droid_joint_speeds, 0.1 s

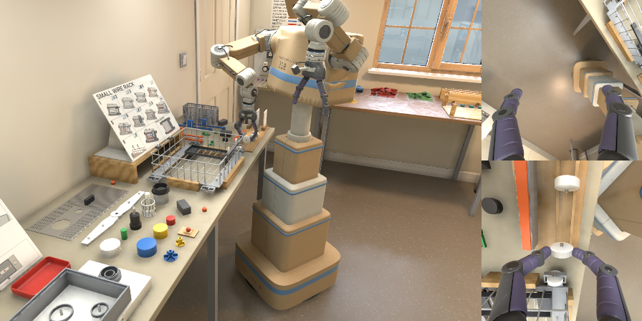R joints 79 8 -113 113 -71 -20 63, 249 -118 71, 0 0 -100, -65 76 0, 32, tips 0 -25 146, 0 24 146. L joints 130 -12 104 94 84 38 -79, 370 423 396, 0 0 -100, 0 -100 0, 126, tips 0 75 146, 0 -74 147. Torso joints 646. Base. Camera 1175 1243 725, -50 -75 -43, -84 54 3

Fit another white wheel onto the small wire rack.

[0.33, 0.47, 0.15, -0.14, 0.01, 0.41, -0.61, 0.87, 0.000, 0.000, 0.000, 0.000, 0.000, 0.000, 0.00, 0.00, 0.00, 0.00, 0.00, 0.00, 0.00, 0.00, 0.000, 0.000, 0.000, 0.000, 0.000, 0.000, 0.000, 0.000, 0.000, 0.00]
